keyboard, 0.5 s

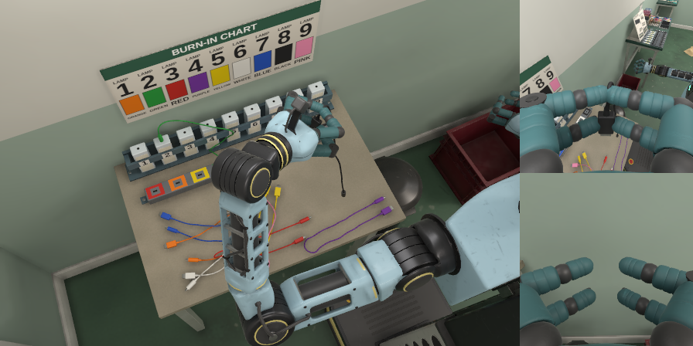R 679 1150 759, -37 9 93, 93 0 37, 22, tips 19 -19 109, 19 19 109, -19 19 109, -19 -19 109. L 102 701 429, 61 38 70, 75 0 -66, 0, tips 19 5 106, 19 -4 107, -19 -13 108, -19 13 108. Base. Camera 2125, -1 91 41, 100 1 0

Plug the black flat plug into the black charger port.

R> a3 r1 s1 L> a5 f1 s2
